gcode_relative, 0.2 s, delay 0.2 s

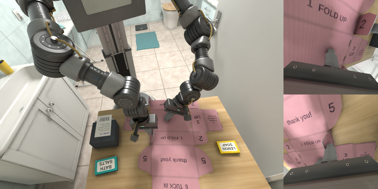R 574 -27 55, 8 15 -99, -45 -88 -17, 0. L 526 91 16, -8 -46 -88, -38 -80 46, 0. Base. Camera 835 -94 645, -63 15 -76, 37 92 -12

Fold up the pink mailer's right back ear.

T1 G91 G1 X1.6 Y2.0 Z-10.9 A0.1 B0.0 C0.0 S0.3
T2 G91 G1 X-0.2 Y-0.4 Z0.1 A0.0 B0.0 C0.0 S0.4
